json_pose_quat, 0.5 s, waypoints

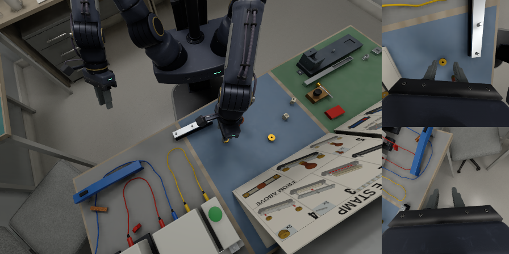R 332 -392 157, 47 -25 -85, -66 -74 -15, 32. L 508 -3 73, 3 -10 -99, -100 -4 -2, 40. Camera 734 -87 705, -40 -3 -92, 19 98 -12
{"right": {"position": [0.332, -0.392, 0.157], "rotation": [0.030, 0.889, -0.363, 0.277], "gripper": 0.032}, "left": {"position": [0.508, -0.003, 0.073], "rotation": [0.028, 0.719, -0.693, 0.045], "gripper": 0.040}}

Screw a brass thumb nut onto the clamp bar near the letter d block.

{"right": {"position": [0.317, -0.407, 0.165], "rotation": [0.066, 0.884, -0.346, 0.307]}, "left": {"position": [0.515, 0.010, 0.060], "rotation": [-0.001, 0.707, -0.707, 0.000]}}
